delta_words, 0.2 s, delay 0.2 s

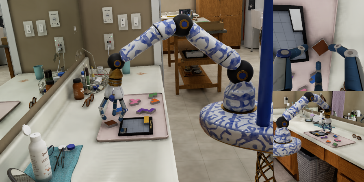R -146 543 1244, -15 99 -4, -83 -10 54, 63, tips 0 -40 146, 34 20 146, -34 20 146. Base. Camera 591, -2 33 94, 100 7 0

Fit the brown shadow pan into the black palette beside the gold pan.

R left 22 down 8 near 4 tipaway 1 tipright 5 open 1t500500500i500500500m500500500 B500500500
